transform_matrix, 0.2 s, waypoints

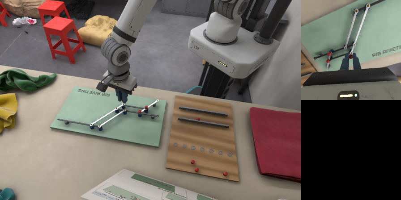R 632 -17 71, 0 0 -100, 41 -91 0, 11. Base. Camera 869 408 650, -42 -47 -77, -76 65 2
matrix: 0.913 0.408 0.000 0.632 0.408 -0.913 0.003 -0.017 0.001 -0.003 -1.000 0.071; gripper: 0.011
base: 0.000 0.000 0.000

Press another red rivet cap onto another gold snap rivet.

matrix: 0.913 0.407 0.001 0.632 0.407 -0.913 0.001 -0.018 0.001 0.000 -1.000 0.065; gripper: 0.000
base: -0.001 0.000 0.000
